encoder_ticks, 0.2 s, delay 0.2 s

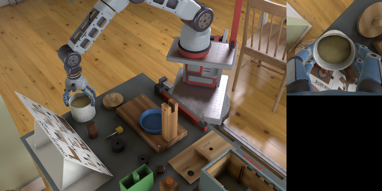R joints 39 49 79 0 52 -144, 802 -424 84, 1 0 -100, -26 97 0, 99, tips 19 -58 147, 18 57 147, -18 57 148, -18 -57 147. Torso joints 404. Base. Camera 1705 223 1087, -69 -26 -68, -30 95 -5
2495,2603,2945,2049,2640,408,99,19,-58,147,18,57,147,-18,57,148,-18,-57,147,404,0,0,2048

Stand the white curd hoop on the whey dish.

2495,2592,2946,2049,2649,408,82,19,-21,144,18,2,138,-18,2,138,-18,-2,138,404,0,0,2048
